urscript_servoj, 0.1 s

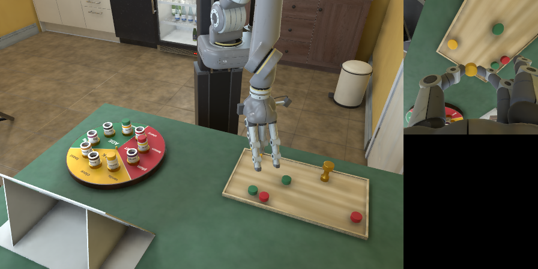R joints -17 33 -25 109 10 46 -36, 591 -32 120, 5 0 -100, 100 4 5, 21, tips 0 -23 174, 30 99 175, 0 21 176, -30 106 171. Torso joints 821. Base. Camera 1351 -338 769, -78 14 -60, 18 98 -1
servoj([-0.2951, 0.5783, -0.4427, 1.8975, 0.1743, 0.8079, -0.6203])
rq_move(220)
set_thumb([0.000, -0.023, 0.174])
set_index([0.030, 0.099, 0.175])
set_middle([0.000, 0.021, 0.176])
set_ring([-0.030, 0.106, 0.171])
set_torso([0.821])
set_base([0.000, 0.000, 0.0000])

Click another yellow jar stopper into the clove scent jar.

servoj([-0.1914, 0.5734, -0.4439, 1.9080, 0.1776, 0.8098, -0.6948])
rq_move(245)
set_thumb([0.000, 0.014, 0.154])
set_middle([0.000, -0.032, 0.141])
set_ring([-0.030, 0.108, 0.171])
